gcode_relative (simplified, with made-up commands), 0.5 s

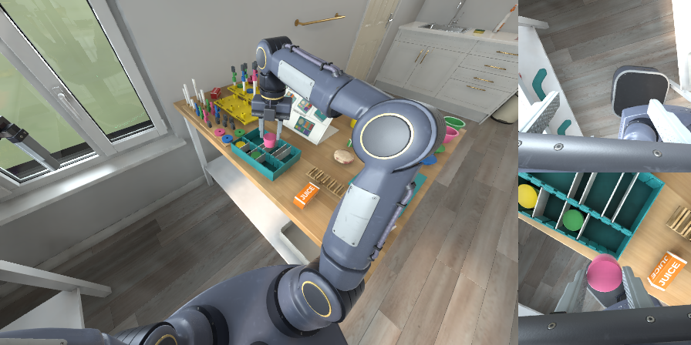R 481 -210 196, 0 0 -100, -50 -86 0, 43. L 401 349 298, 0 0 -100, 0 -100 0, 110. Base. Head -19 49. Camera 46 -25 543, 62 -21 -75, -32 -95 0

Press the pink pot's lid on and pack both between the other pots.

T1 G91 G1 X74.1 Y26.4 Z-33.9 A0.3 B-0.1 C-19.8 S36.9
